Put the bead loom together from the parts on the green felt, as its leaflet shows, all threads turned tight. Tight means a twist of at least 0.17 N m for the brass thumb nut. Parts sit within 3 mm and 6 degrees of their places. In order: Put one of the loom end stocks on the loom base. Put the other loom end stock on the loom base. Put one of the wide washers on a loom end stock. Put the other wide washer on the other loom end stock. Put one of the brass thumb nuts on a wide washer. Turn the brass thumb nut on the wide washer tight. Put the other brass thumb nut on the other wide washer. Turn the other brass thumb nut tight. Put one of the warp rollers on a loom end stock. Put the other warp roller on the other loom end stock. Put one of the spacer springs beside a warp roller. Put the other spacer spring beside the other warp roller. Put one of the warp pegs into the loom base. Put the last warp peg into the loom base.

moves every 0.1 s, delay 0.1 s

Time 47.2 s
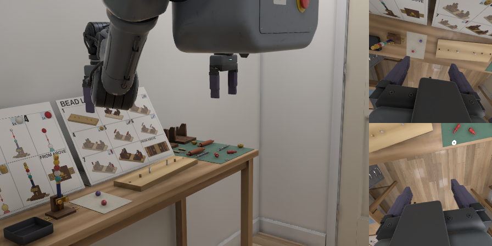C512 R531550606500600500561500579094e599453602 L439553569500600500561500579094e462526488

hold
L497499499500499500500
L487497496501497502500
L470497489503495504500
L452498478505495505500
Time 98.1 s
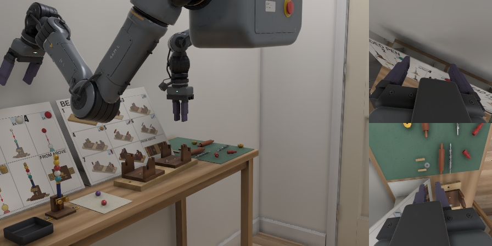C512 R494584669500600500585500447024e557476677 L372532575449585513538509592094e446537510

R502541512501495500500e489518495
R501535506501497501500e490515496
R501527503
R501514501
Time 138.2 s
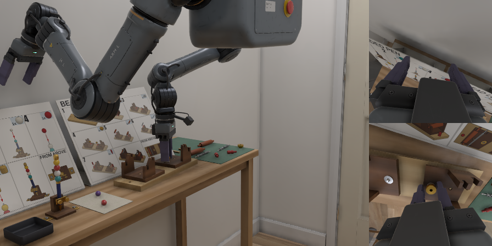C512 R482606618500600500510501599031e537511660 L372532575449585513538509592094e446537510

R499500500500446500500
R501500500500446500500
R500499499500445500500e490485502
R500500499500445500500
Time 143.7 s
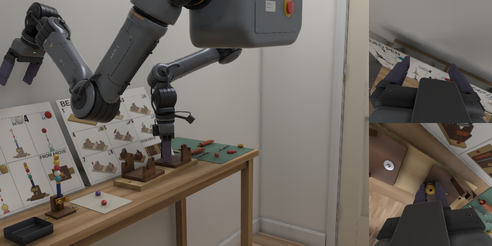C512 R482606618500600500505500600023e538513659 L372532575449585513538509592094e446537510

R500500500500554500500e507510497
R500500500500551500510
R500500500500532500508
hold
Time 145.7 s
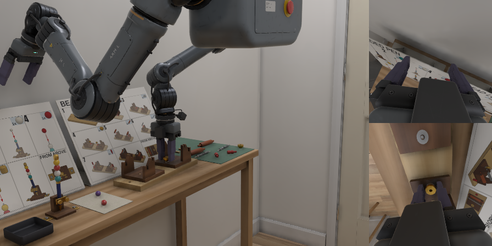C512 R482606618500600500409500540031e530502661 L372532574449585513538509592094e446537510

R500500500500446500500
R500500500500446500500
R500500500500446500500e488484499
R501500500500445500500
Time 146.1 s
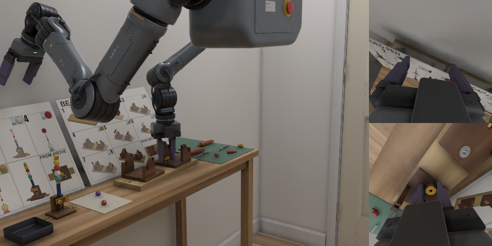C512 R482607618500600500413500451031e525495661 L372532575449585513538509592094e446537510

R500499501500445500500
R501499501500446500500
R500500500500446500500
R500500500500446500500e495494498
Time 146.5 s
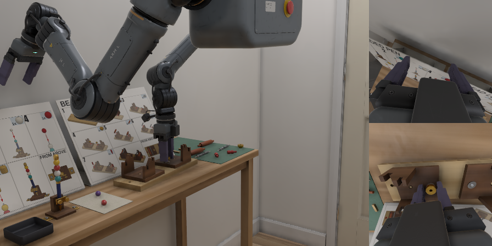C512 R482606618500600500468500405031e521490660 L372532575449585513538509592094e446537510

R500500500500446500500e498498499
R501500500500446500500e500500500
R500500500500446500500e499498500
R500500501500446500500e500499500
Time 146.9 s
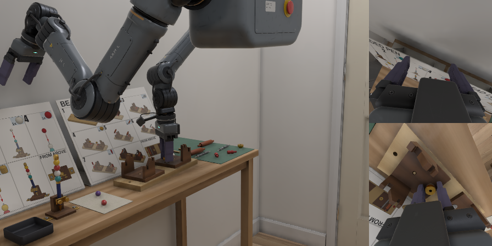C512 R482606618500600500549500413031e520488660 L372532575449585513538509592094e446537510

R499500501500445500500e502502501
R499500501500449500500
R500500500500469500500
R500500500500490500500
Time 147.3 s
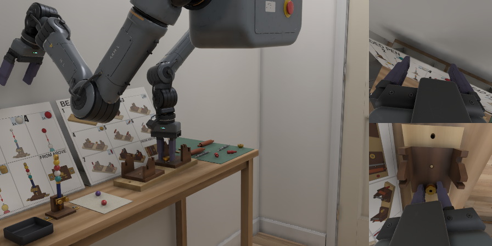C512 R482606618500600500597500475031e519487660 L372532575449585513538509592094e446538510

hold
R501500500500500500469
hold
hold
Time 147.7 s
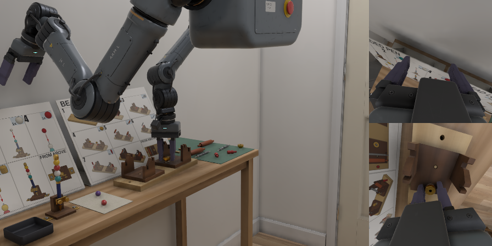C512 R482606618500600500599500484031e519487659 L372532575449585513538509592094e446538510

hold
hold
hold
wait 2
R500500500500523499500
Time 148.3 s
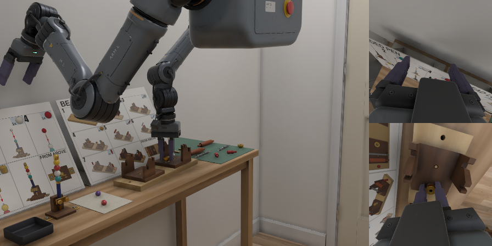C512 R482606618499600500599501484023e519487659 L372532575449585513538509592094e446538510

R500500499499546499500
R500500499499554500500
R500500499500554500500
R500500500500554500500
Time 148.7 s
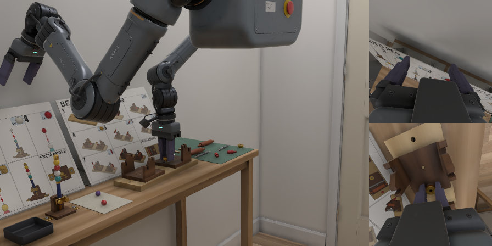C512 R482606618500600500569500427023e523492661 L372532575449585513538509592094e446538510

R499500500500554500500
R499500500500555500500
R499500499500555500500
R499500499500554500500
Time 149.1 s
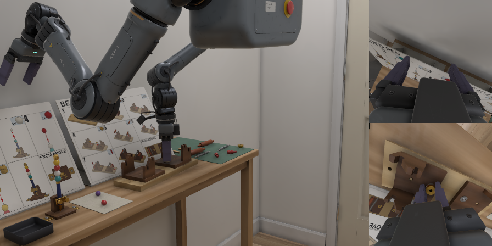C512 R482606618500600500482500402023e529501661 L372532575449585513538509592094e446538510

R499500500500554500500
R499500500500554500500
R499500500500554500500e507511498
R499500500500554500500
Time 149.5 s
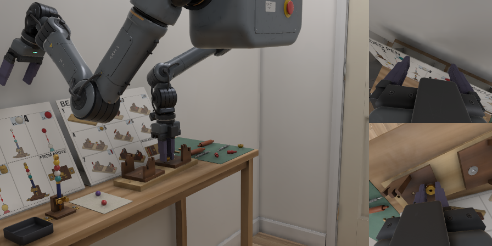C512 R482606618500600500415500447023e533506661 L372532574449585513538509592094e446538510

R499500500500554500500
R499500500500554500500
R499500500500555500500
R500500500500555500500
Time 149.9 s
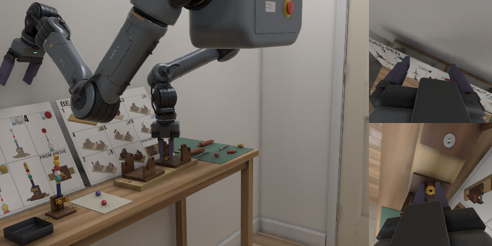C512 R482606618500600500404500527023e537512659 L372532574449585513538509592094e446538510

R500500500500554500500e501502499
R500500500500554500500e499498500
R500500500500554500500e498498500
R500500500500554500500e500501500
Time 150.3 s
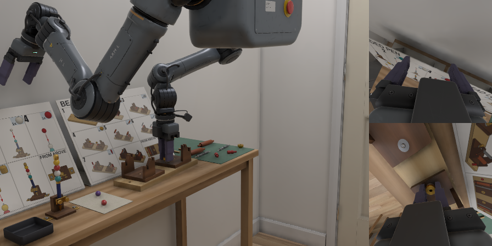C512 R482606618500600500454500589023e538513659 L372532575449585513538509592094e446537510

R500500500500554500500e499499500
R500500500500554500500e501501499
R500500500500555500500
R500500500499555500500
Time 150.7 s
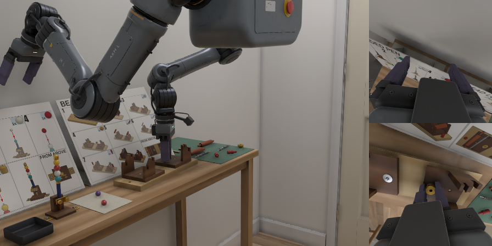C512 R482606618500600500525500597023e538513659 L372532575449585513538509592094e446537510

R500500500499550500510e505509497
R500500500500531500508
R500500500500511500500
hold
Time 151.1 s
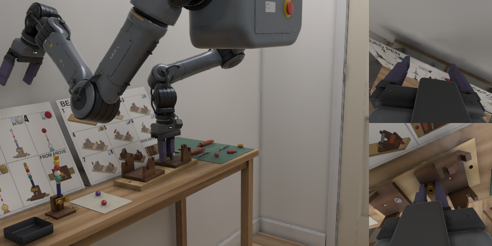C512 R482607618500600500575500566024e540517657 L372532575449585513538509592094e446538510

hold
hold
R500500500500496500500
R500500500500477500500
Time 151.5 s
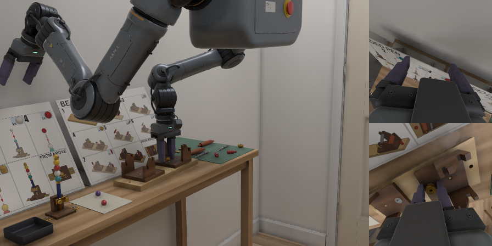C512 R482607618500600500574500567031e540517657 L372532575449585513538509592094e446538510

R500500499500456500500
R500500499500447500500
R499500500500446500500e492487505
R500500500500446500500
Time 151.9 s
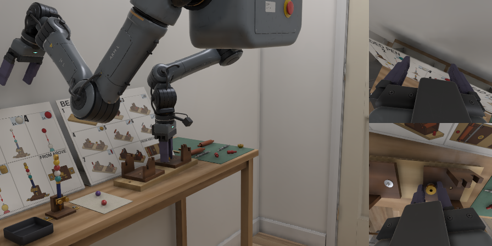C512 R482607618500600500519500598031e538514658 L372532575449585513538509592094e446538510

R500500500500446500500
R500500499500446500500
R500500499500445500500e490485503
R500500500500445500500
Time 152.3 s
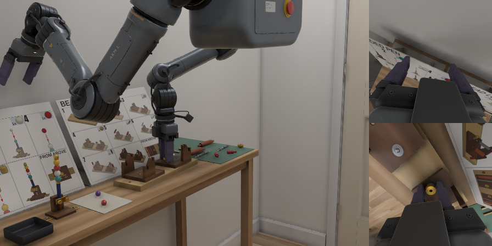C512 R482607618500600500440500580031e535509660 L372532574449585513538509592094e446538510

R500499500500446500500
R501500500500446500500
R500500500500446500500e490485502
R500500500500446500500
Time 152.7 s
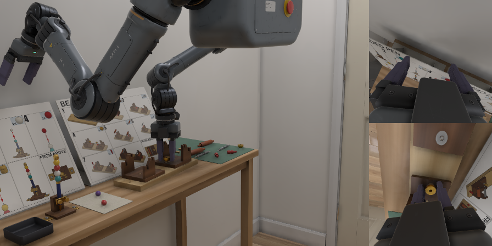C512 R482607618500600500400500510031e531503661 L372532574449585513538509592094e446537510

R500499500500446500500
R501500500500446500500
R500500500500446500500e489484499
R500500500500445500500
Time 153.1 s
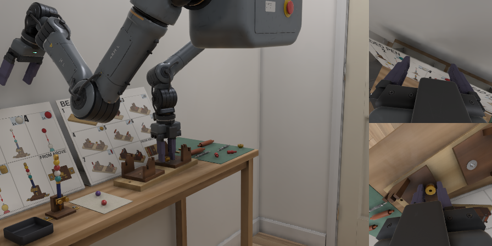C512 R482607618500600500433500426031e525495661 L372532575449585513538509592094e446537510

R500500501500445500500
R501500501500446500500e488482498
R500499500500446500500
R500499500500446500500e495494498
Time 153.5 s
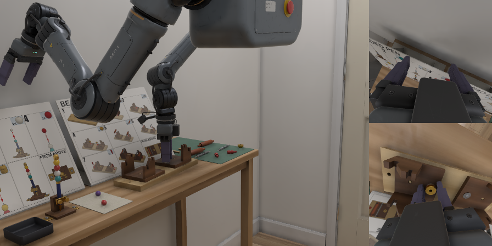C512 R482607618500600500510500401031e519488659 L372532575449585513538509592094e446538510

R500500500500446500500e503503501
R501501501500446500500e502502501
R500500501500445500500e499498500
R499500500500445500500e499498500
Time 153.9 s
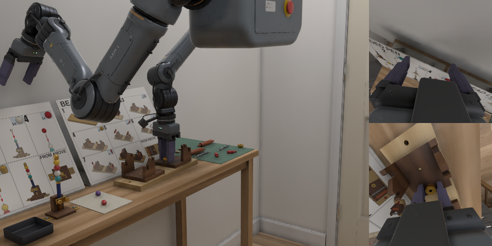C512 R482607618500600500574500432031e520488660 L372532575449585513538509592094e446537510

R500500500500450500500e498498499
R500500500500469500500
R499499500500489500500
hold
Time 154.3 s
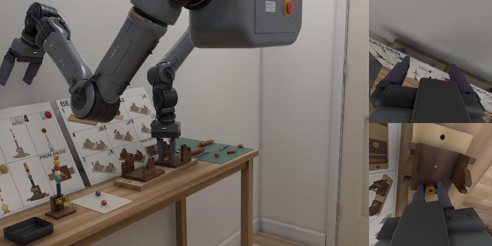C512 R482606618500600500599500485031e519487659 L372532575449585513538509592094e446537510

R500500500500501500469
hold
hold
hold
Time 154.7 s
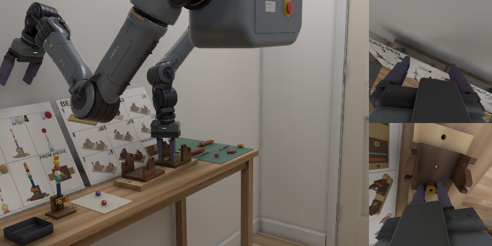C512 R482606618500600500599500485030e519487659 L372532575449585513538509592094e446537510

hold
hold
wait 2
R500501500500523500500
R500501500500546500500
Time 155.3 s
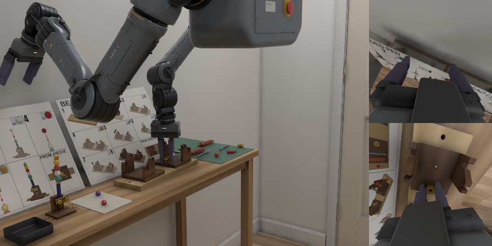C512 R482606618500600500598500480022e519487659 L372532575449585513538509592094e446537510

R500501500500553500500
R500500500499554500500
R500500499499555500500
R500501499500555500500
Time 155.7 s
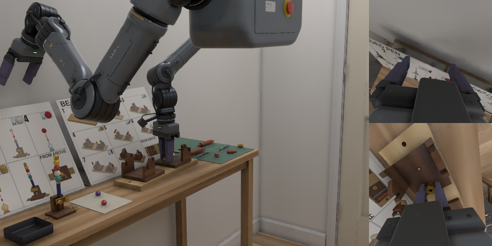C512 R482607618500600500544500410022e526495661 L372532574449585513538509592094e446538510

R500501499500554500500
R500501499500554500500
R500501499500554500500
R500500499500554500500
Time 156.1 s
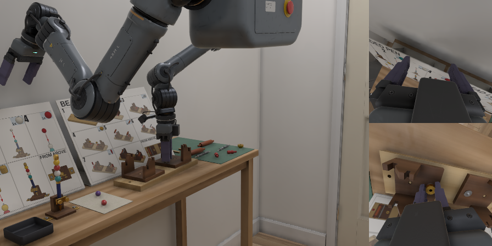C512 R482607618500600500473500404022e529501661 L372532575449585513538509592094e446537510

R500500499499555500500
R499501499499554500500e507511498
R499501499500554500500
R499501499500554500500
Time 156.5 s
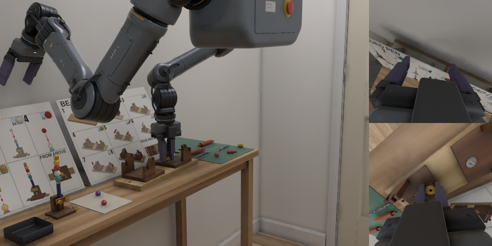C512 R482607618500600500411500455022e534507661 L372532575449585513538509592094e446538510

R499501499500554500500
R499500499500554500500
R499500499500555500500
R499501500499555500500e501502499
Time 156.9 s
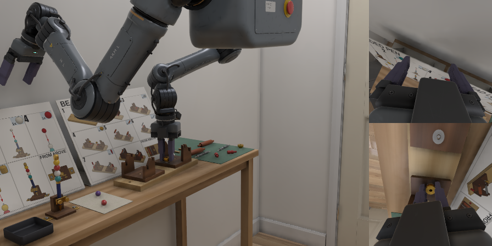C512 R482607618500600500407500536022e537512659 L372532575449585513538509592094e446538510

R499501500499554500500
R499501500500554500500e499498500
R499500500500554500500
R499500500500554500500e499498501
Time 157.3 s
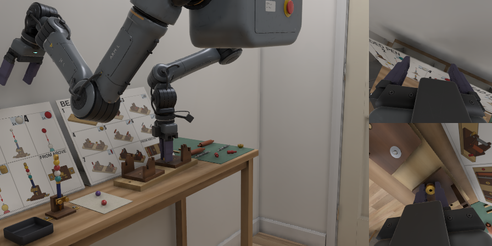C512 R482607618500600500463500593022e538513659 L372532575449585513538509592094e446537510

R500500499500554500500
R500500500500554500500e503506498
R500500500500555500500
R500500500500551500510
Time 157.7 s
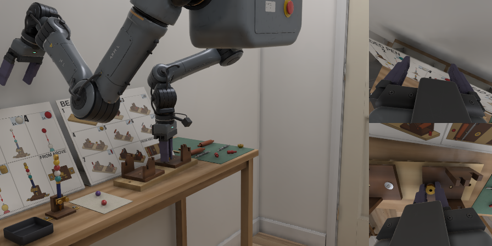C512 R482607618500600500544500590022e539515658 L372532574449585513538509592094e446537510

R500500500500531500509
R500500500500510500500
hold
R500500500500500500500
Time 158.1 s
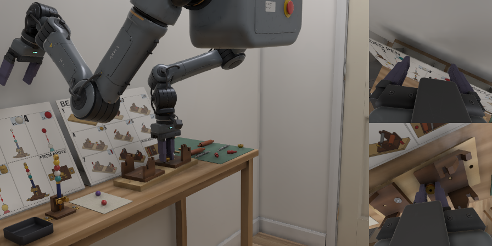C512 R482607618500600500574500567028e540518657 L372532575449585513538509592094e446538510

hold
R500501500500496500500
R500500500500477500500
R500500500500456500500e493489504
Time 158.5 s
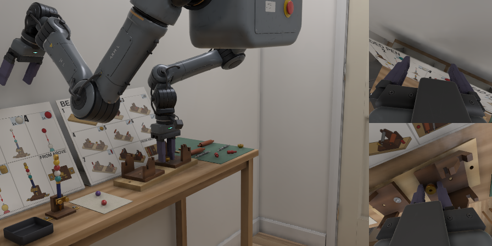C512 R482607618500600500569500572031e540518657 L372532575449585513538509592094e446538510

R499500500500447500500
R499500499500446500500
R500500499500446500500
R501499500500446500500e492487505
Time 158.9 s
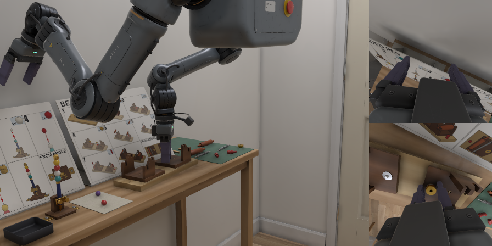C512 R482607618500600500497500600031e537513659 L372532575449585513538509592094e446537510

R500499500500446500500
R500500500500445500500
R500500499500446500500
R500500499500446500500e490485503
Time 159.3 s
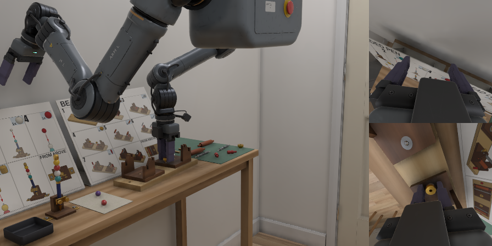C512 R482607618500600500424500565031e534508660 L372532574449585513538509592094e446538510

R500500500500446500500
R500500500500446500500
R501500500500445500500
R501500500500445500500e490484501
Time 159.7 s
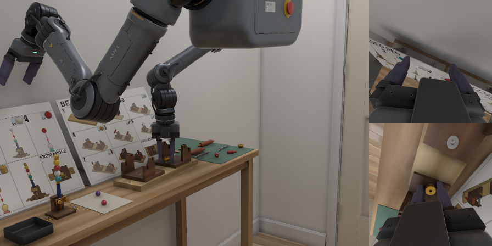C512 R482607618500600500403500478031e529501661 L372532574449585513538509592094e446538510

R500500500500446500500
R500500501500446500500
R500500500500446500500
R500499500500446500500e488483498
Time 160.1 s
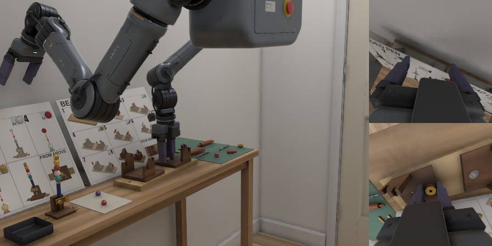C512 R482607618500600500442500419031e525496661 L372532575449585513538509592094e446537510

R500499500499446500500
R500500501500446500500
R501500501500446500500e494492498
R500500500500445500500e500500500
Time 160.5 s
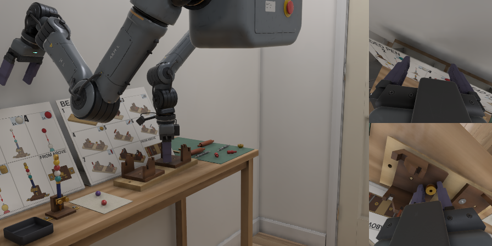C512 R482607618500600500531500405031e520488660 L372532574449585513538509592094e446537510

R500500500500445500500e500500500
R500500500500446500500e500500500
R499500500500446500500e500500500
R500500500500446500500e498498499
